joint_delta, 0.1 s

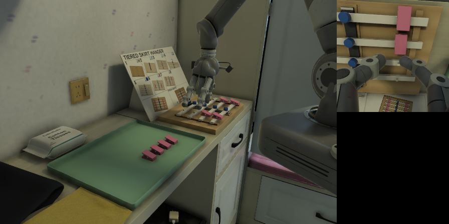R joints 9 27 10 109 -21 52 -128, 572 -11 100, 0 -1 -100, -48 88 -1, 22, tips 0 -24 176, 30 124 157, 0 22 178, -30 122 159. Torso joints 756. Base. Camera -228 649 418, 80 -49 -34, -51 -86 2

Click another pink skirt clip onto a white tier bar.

R457479509537505486557501t500500500i500500501m500500500r500504497 B500500500
